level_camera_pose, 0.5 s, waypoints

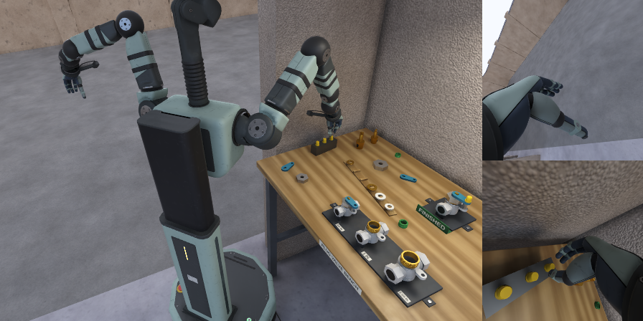R 353 731 1200, 1 100 0, 54 0 84, 23, tips 13 22 105, 20 57 105, 5 57 105, -8 34 56. L -713 491 1235, -2 100 1, 70 2 -71, 81, tips 13 10 103, 18 -89 104, 3 -89 105, -11 -90 102. Base. Camera 810, -4 58 81, 100 7 0
R588683550501600500554500584023t500500500i500500500m500500500r500500500 L322623559498600501570502429081t500500500i500500500m500500500r500500500 B500500500

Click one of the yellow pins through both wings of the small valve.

R588688550501600500554500584013t500505500i500496500m500495500r499500500
